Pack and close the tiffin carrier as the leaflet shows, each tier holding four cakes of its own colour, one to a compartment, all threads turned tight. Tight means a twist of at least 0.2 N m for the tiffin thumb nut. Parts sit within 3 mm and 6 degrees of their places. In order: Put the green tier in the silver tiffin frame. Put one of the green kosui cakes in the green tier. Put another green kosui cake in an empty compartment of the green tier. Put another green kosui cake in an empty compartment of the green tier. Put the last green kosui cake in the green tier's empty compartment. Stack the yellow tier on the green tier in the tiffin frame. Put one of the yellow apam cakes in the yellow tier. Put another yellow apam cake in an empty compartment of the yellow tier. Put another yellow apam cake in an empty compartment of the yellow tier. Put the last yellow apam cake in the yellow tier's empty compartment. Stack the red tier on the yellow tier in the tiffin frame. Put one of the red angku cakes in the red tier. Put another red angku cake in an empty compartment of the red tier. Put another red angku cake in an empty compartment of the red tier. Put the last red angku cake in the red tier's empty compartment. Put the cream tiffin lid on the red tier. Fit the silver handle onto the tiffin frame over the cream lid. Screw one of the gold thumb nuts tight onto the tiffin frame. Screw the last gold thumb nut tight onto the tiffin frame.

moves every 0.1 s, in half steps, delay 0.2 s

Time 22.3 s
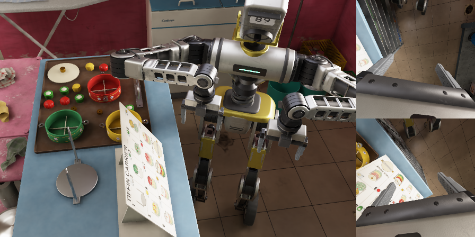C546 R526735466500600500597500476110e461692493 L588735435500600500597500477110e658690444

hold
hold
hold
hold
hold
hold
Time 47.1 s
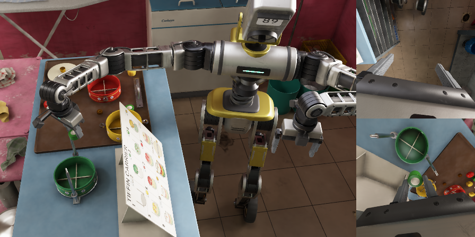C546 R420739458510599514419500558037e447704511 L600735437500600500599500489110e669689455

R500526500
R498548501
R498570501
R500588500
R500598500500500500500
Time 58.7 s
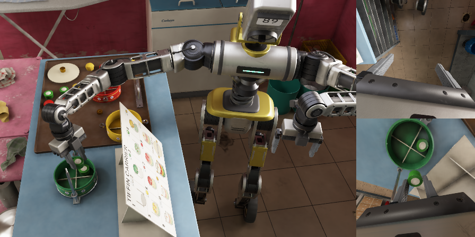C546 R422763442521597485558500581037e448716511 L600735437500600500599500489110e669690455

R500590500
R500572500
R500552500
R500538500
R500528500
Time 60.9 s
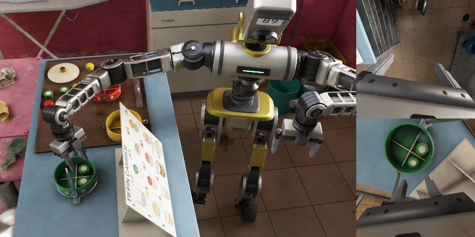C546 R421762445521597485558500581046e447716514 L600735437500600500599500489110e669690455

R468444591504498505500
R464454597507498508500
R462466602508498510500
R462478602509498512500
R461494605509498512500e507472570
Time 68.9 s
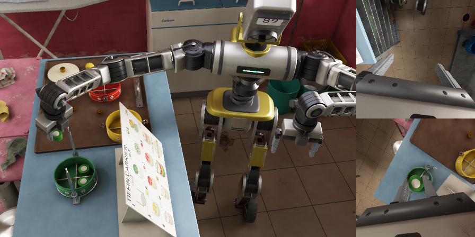C546 R403739455479597515558500582036e449709506 L600735437500600500599500489110e669690455

R500500500
R500502500
R500514500500502500500
R500530500
R500554500
R500576500
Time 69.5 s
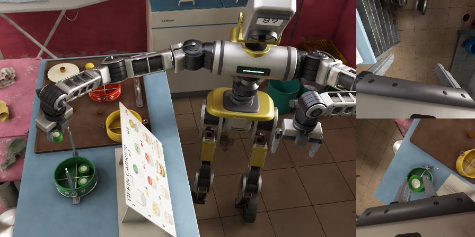C546 R403740455479597515558500581036e449710506 L600735437500600500599500489110e669690455

R500592500
R500600500
R500602500
R500600500500500500500
R502596499
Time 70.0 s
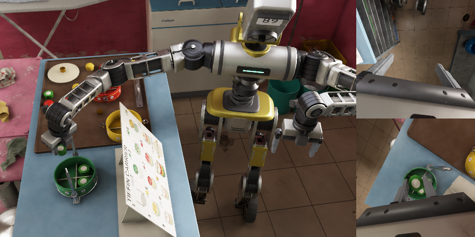C546 R403761455479597515558500581036e448716510 L600735437500600500599500489110e669690455

R502590499
R500572500
R500552500
R500538500
R500528500
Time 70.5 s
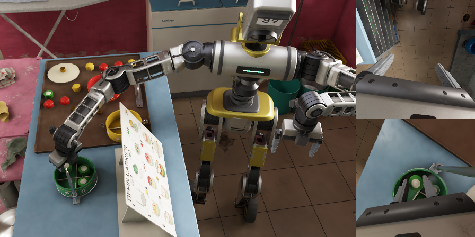C546 R403785455479597516558500581036e450723509 L600735437500600500599500489110e669690455

R500516500
R500504500500500500510
hold
hold
hold
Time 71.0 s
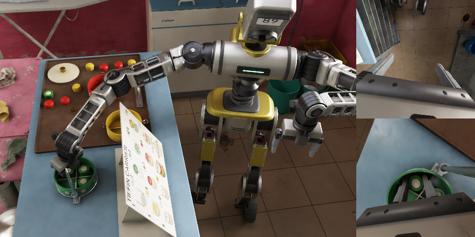C546 R403791455479597515558500581044e451726508 L600735437500600500599500489110e669690455

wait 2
R500482500
R500462500
R500432500
R500410500
R498392501
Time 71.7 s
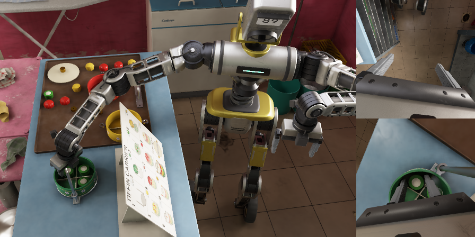C546 R403787455479597515558500581046e450724509 L600735437500600500599500489110e669690455

R500388500
R501386502
R501386504
R499388515
R498396533
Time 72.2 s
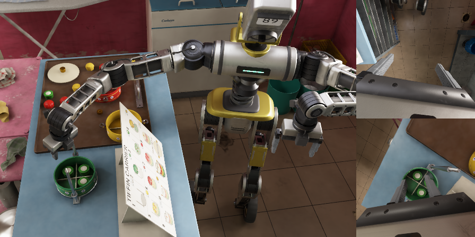C546 R403760455479597515558500581046e448716510 L600735437500600500599500489110e669690455

R494414562
R492434585501500502509
R490458602503496501500
R486478610503492503500
R481494612504490505500
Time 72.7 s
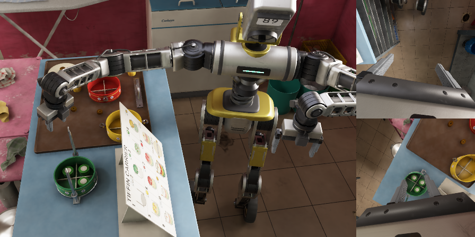C546 R402735467478596515558500581055e446709517 L600735437500600500599500489110e669690455

R476504612504488505500e510478612
R470518608504488505500e516484599
R464530603504488505500
R458542597504488505500
R454550592502488506500
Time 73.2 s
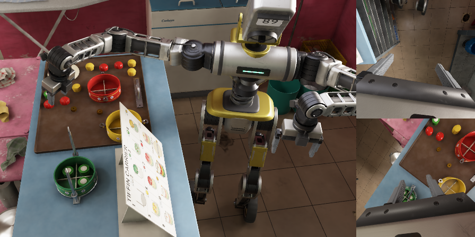C546 R397734496472595516550500586055e447703546 L600735437500600500599500489110e669690455

R451556585502488506500
R450560583503488507500
R450562581503488507500e518506536
R450562581502488506500e515510528
R449562579502488506500e510516520
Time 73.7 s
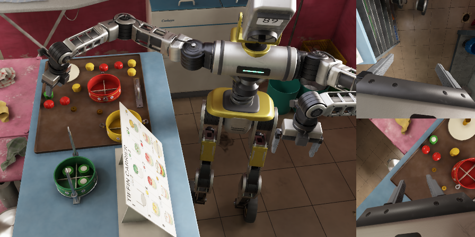C546 R385747520466593515540500591055e454700563 L600735437500600500599500489110e669690455

R447562580503490507500
R449562579501490508500
R449562579501488508500
R449562579503488507500
R450564577503488507500
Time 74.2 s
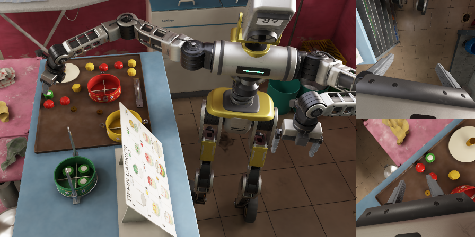C546 R371764542459590513531500595055e456704568 L600735437500600500599500489110e669690455

R455570566500490506500
R463572555500492504500
R475558531500494504500
R488542513
R496522501
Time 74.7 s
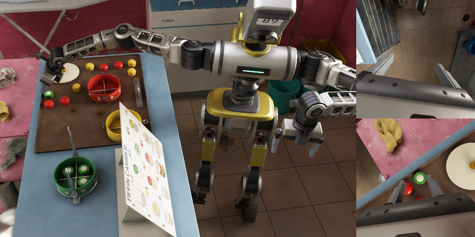C546 R359783561454588510521500598055e454714563 L600735437500600500599500489110e669690455

hold
hold
hold
R502510499
R502518499500500500497
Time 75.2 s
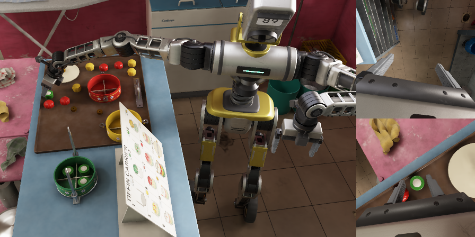C546 R358788563452587509520501598055e453719560 L600735437500600500599500489110e669690455

R502520499
R501518497
R500512500502500499497
hold
R500500500500500500497
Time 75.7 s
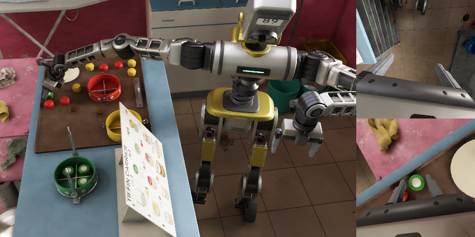C546 R358792563452587509520500598049e453721558 L600735437500600500599500489110e669690455

hold
R500500500500500500497
R500500500
R500500500500500500497
hold
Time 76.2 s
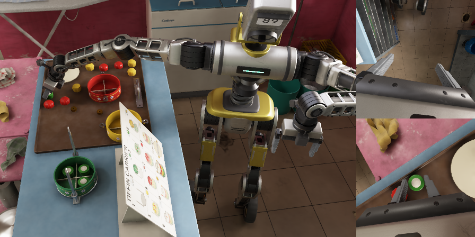C546 R358793563452587510520500598043e452721558 L600735437500600500599500489110e669690455

hold
R500500500500500500497
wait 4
R500500500500500500497
R500500500500500500496
R500500500500500500509
R500500500500500500497
R500500500500500500496
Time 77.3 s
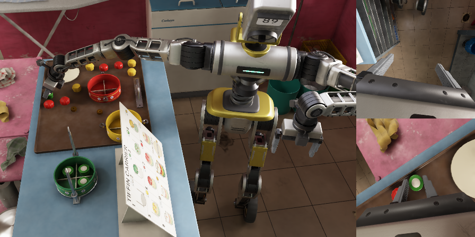C546 R358793563452587510520500598037e452721558 L600735437500600500599500489110e669690455

R500500500500500500509
R500500500500500500497
hold
R500500500500500500509
R500500500500500500509
hold
R500492500
R500476500e503488514
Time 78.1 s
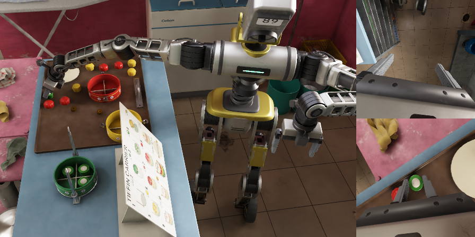C546 R358793563452587510520500598036e452721558 L600735437500600500599500489110e669690455

R503452497e508472527
R504424494e511454534
R511416472e511448534
R522428440500496500500e511448530
R531444413500488500500e514456525 Le500500500
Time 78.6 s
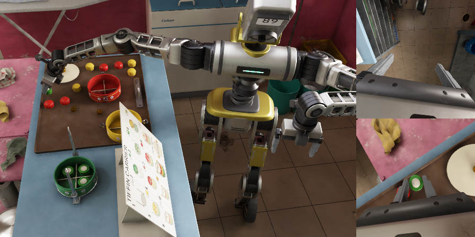C546 R358783562452587510520500598036e454715563 L600734437500600500599500489110e669690455

R537460400499478498500e513470518
R540468397499472498500e509484514
R539470393498470501500
R539470395500470500500
R539470395499470498500
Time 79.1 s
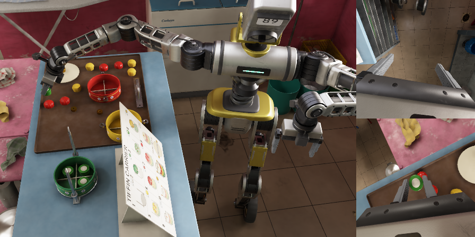C546 R366768541452587503506500600036e457706569 L600735437500600500599500489110e669690455

R539470395499470498500
R539470395500470500500e489504483
R541470394500470500500
R539470395498470501500
R539470395500470500500
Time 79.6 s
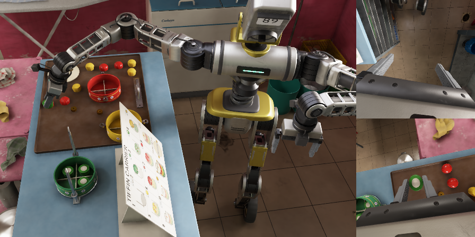C546 R377760513453587490479500598036e456703567 L600735437500600500599500489110e669690455

R539468395500470500500
R541468394499470498500
R542470396499470498500
R542470396500470500500
R542470396498470501500
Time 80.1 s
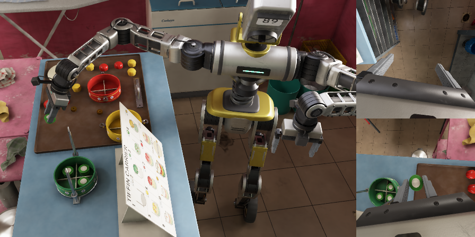C546 R387752485457588477453500588036e451703557 L600735437500600500599500489110e669690455

R540468397498470501500
R540468397500472500500
R541470399500472500500
R538472404500472500500
R532476421500476500500
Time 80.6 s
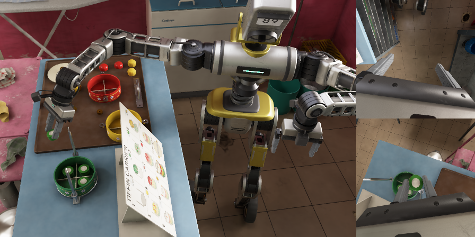C546 R398744457465588466431500572036e446705541 L600735437500600500599500489110e669690455

R523482442498484501500
R513488467498492501500
R506496487
hold
R500500500
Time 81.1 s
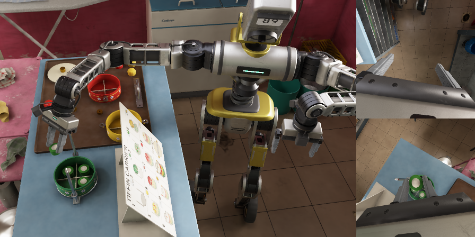C546 R406738439472587460419500559036e445707526 L600735437500600500599500489110e669690455

hold
R500508500501498502500
R500522500
R500544500
R499566503
R499584503
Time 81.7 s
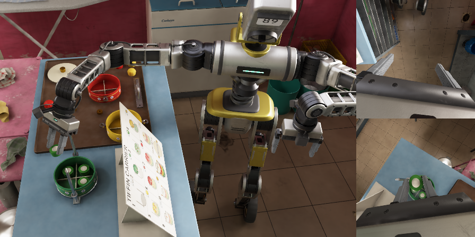C546 R406740438471587460418499558036e445708527 L600735437500600500599500489110e669690455

R500596500
R502600499
R502602499
R500600500
R500596500
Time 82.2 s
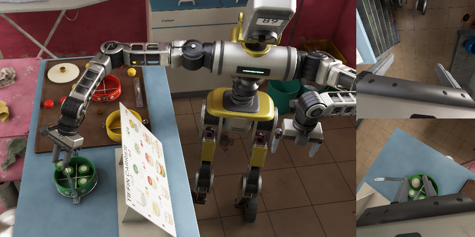C546 R406762439472587461418499558036e445710528 L600735437500600500599500489110e669690455

R500580500e499510481
R500560500
R500540500
R501536502502500499500
R500522500
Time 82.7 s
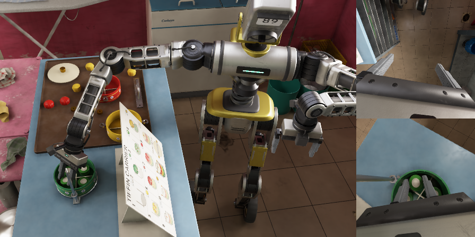C546 R406785438471587460418500558036e446713524 L600735437500600500599500489110e669690455

R500510500
R500502500500500500510
hold
R500500500
hold
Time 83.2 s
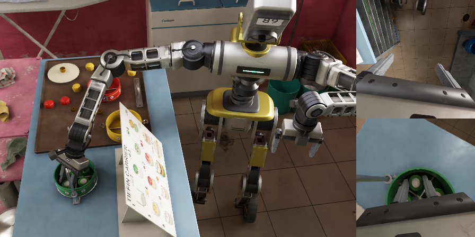C546 R406790439472588461418499558046e446715522 L600735437500600500599500489110e669690455

hold
hold
R500484500
R500462500
R500434500
R500412500
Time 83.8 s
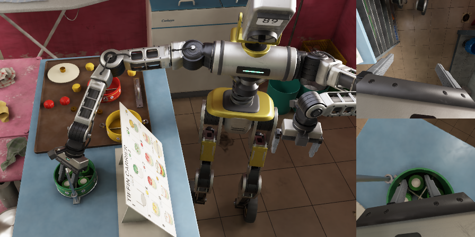C546 R406788439472588461418499558046e446714523 L600735437500600500599500489110e669690455

R500396500
R500390500
R501390504
R504392511
R511402534
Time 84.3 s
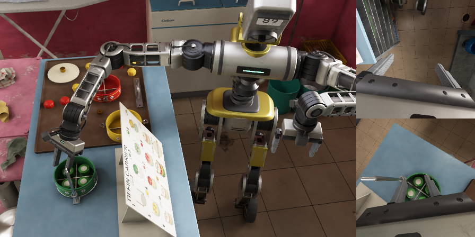C546 R406763439472587461418500558046e445710528 L600735437500600500599500489110e669690455

R518418559500500500503
R528448584502500499500
R533476599506500498500e513492591
R538496605510500492500
R539504607513502489500
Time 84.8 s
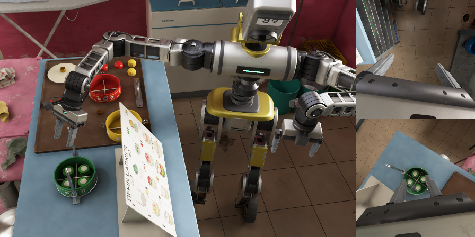C546 R411742453472588462418499558049e446706540 L600735437500600500599500489110e669690455

R540508611515502488500
R542510610517500487500
R547518606517500487500e539494573
R551530600518500487500e540496566
R556546592518500485500e539500558
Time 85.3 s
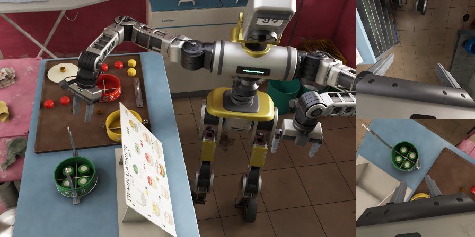C546 R421743482479594472419499558049e453703563 L600735437500600500599500489110e669690455

R560558584518502485500
R562568573518502487500
R565576563518502487500
R564582550517500487500e523494526
R562586545515500488500e513500512
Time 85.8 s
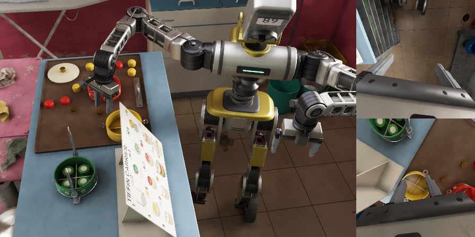C546 R437757504490599488419499559049e464702578 L600735437500600500599500489110e669690455

R554586535513500489500e503502503
R542584527509502490500e496502495
R525568516506500493500e490502491
R510546509e490504491 Le499504498
R503524501
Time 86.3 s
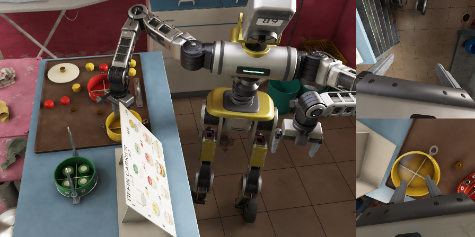C546 R451779514500600499420500560049e467702581 L600735437500600500599500489110e669690455

hold
R500498500
hold
R500502500
R500512500
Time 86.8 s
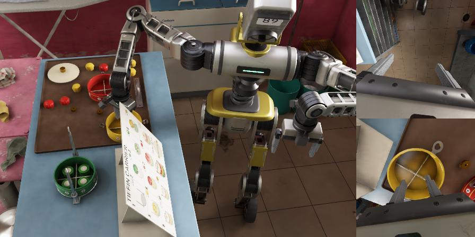C546 R451783514500600500419500559049e466702580 L600735437500600500599500489110e669690455

R500526500
R498542501
R498550501
R500544500
R500530500e492514490
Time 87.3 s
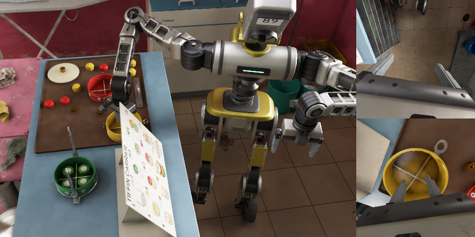C546 R451790514500600500420500559049e464703578 L600735437500600500599500489110e669690455

R500514500e497508497
Re499502498
hold
R500500500500500500460
R500500500500500500460
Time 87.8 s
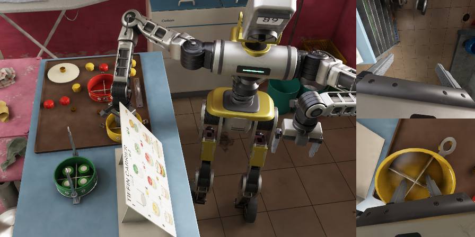C546 R451796515500600500419500559049e462704576 L600735437500600500599500489110e669690455

R500500500500500500460
R500500500500500500490
R500500500500500500490
R500500500500500500490
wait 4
R500484500
R500466500
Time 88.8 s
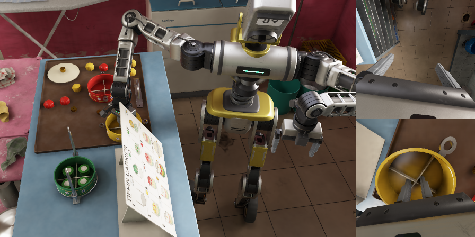C546 R451795514500600500420500559024e462704576 L600735437500600500599500489110e669690455

R497438499
R492416497e521490522
R477408490e515498516
R459410481500504500500
R447422478500518500500
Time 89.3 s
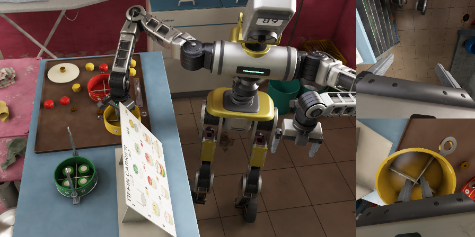C546 R450781514500600500420500559024e465702579 L600735437500600500599500489110e669690455

R444434476500530500500
R443440475500536500500
R443440475501536502500e472506466
R443438475501536502500
R441438475500538500500
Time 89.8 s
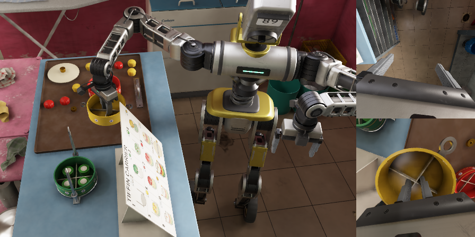C546 R436762508500600500435501576024e462701576 L600735437500600500599500489110e669691455

R443442475500538500500
R446444471500536500500
R452450469501536502500
R458454463501538502500
R464462456500538500500
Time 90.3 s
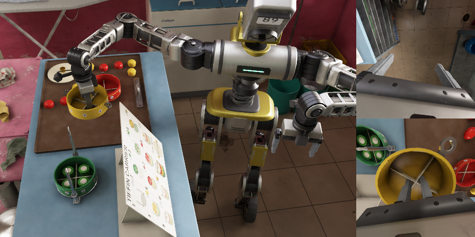C546 R421746501501600500464500593024e455701565 L600735437500600500599500489110e669690455

R469468452500536500500
R475476445501536502500e476518432
R479482439501536502500
R487488432498536501500
R492496428500536500500
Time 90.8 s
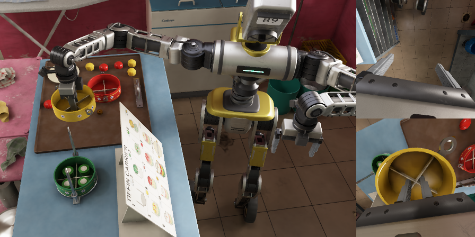C546 R412738488500600500498500600024e448703549 L600735437500600500599500489110e669690455

R499502423501536502500
R503508418501538502500
R507510416498538501500
R507512416498536501500
R505510419500534500500
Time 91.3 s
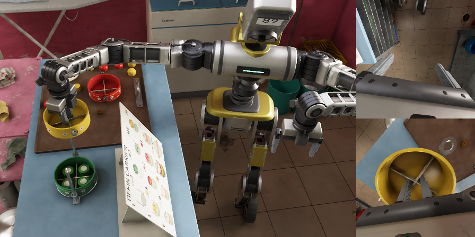C546 R411738468500600501532500595024e445706529 L600735437500600500599500489110e669690455

R506510425500532500500
R507508444500524500500
R504504464499516503500
R500500483
hold
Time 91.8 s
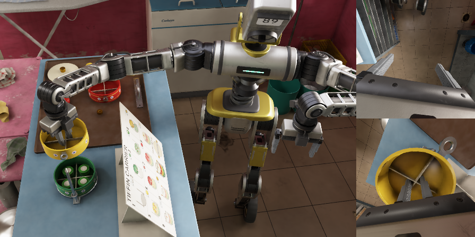C546 R413741449500600500556499583024e448708509 L600735437500600500599500489110e669690455

hold
hold
R501512502
R503528501
R500542500
R500546500
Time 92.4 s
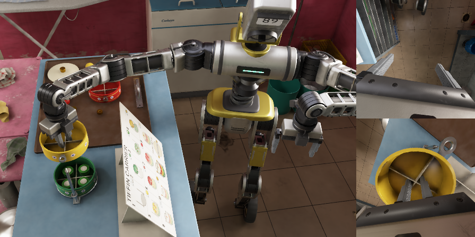C546 R413742448499600500558500582024e448709507 L600735437500600500599500489110e669690455

R500546500
R503542501
R500540500
R500542500
R500546500
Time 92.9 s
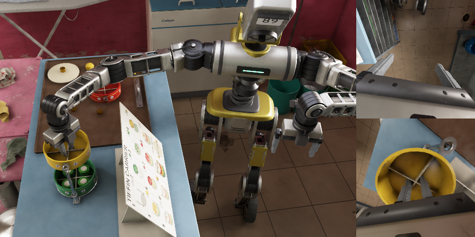C546 R413754448499600500558500582024e448712510 L600735437500600500599500489110e669690455

R501552502
R500564500
R500574500
R502568499
R500554500
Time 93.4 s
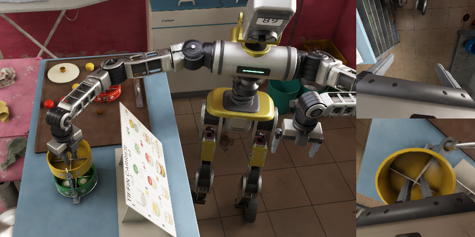C546 R413768448499600500558500582024e448716511 L600735437500600500599500489110e669690455

R500538500
R501526502
R500512500
R500504500500500500514
hold
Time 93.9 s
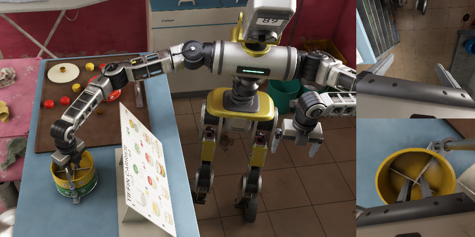C546 R413782448499600500558500582024e449720511 L600735437500600500599500489110e669690455

hold
hold
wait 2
R500484500
R500464500
R501436502
